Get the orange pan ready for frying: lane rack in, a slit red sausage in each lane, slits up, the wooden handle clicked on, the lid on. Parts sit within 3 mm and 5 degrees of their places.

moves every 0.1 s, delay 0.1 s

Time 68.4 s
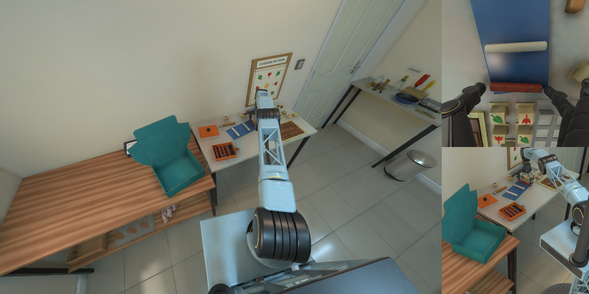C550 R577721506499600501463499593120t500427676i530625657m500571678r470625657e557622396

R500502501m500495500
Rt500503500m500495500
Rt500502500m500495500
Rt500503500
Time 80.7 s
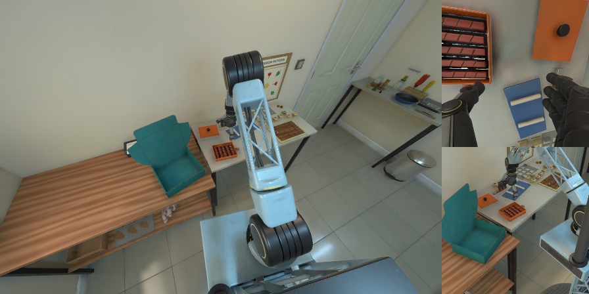C550 R515703466496599515474485595117t500426676i530567678m500566678r470569678e516556371

R493500534499498500500t500507500i500489500m500489500r500489500
R493500534499498499500t500508499i500489500m500489500r500489500
R494500534499499499500t500508499i500488500m500489500r500488500
R493500534498499500500t500509500i500488500m500488500r500488500
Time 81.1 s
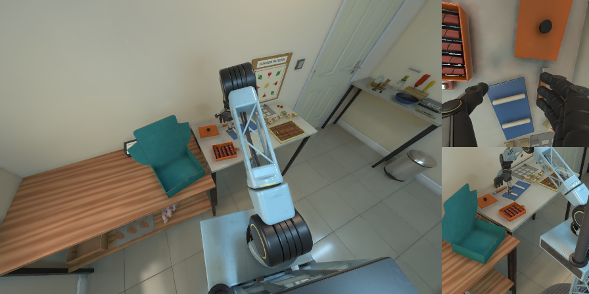C550 R512703481496599512471488595095t500435676i530553678m500553678r470555678e513567378

R493500534499498500500t500510500i500488500m500488500r500488500
R493502534499498500500t500510500i500489500m500488500r500489500
R493505534t500510500i500489500m500488500r500489500
R494510532500499500500t500510500i500489500m500488500r500489500
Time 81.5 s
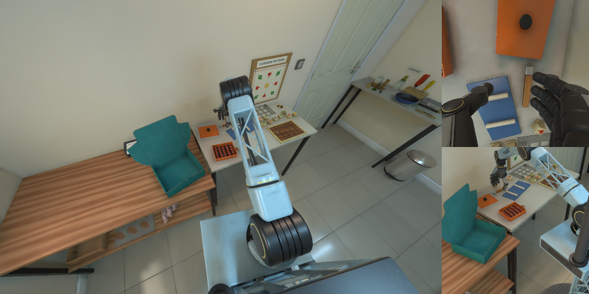C550 R509704495497600509469490595070t500445676i530540678m500539678r470542678e515583385

R495516529t500510500i500489500m500495500r500488500
R496518521t500511500i500494500m500495500r500495500
R497517511501500500500t500512500i500496500m500496500r500495500
R499511504t500512500r500497500
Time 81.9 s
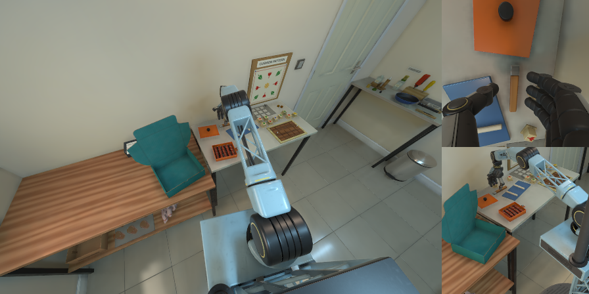C550 R507711504497600509469491595051t500457676i530530678m500531678r470532678e516599390

Rt500508500m500499500r500499500
Rt500503499i500498499m500498499r500497499
R500500499500500500500t500502500i500500499m500499500r500499500
Rt500504500i500501500
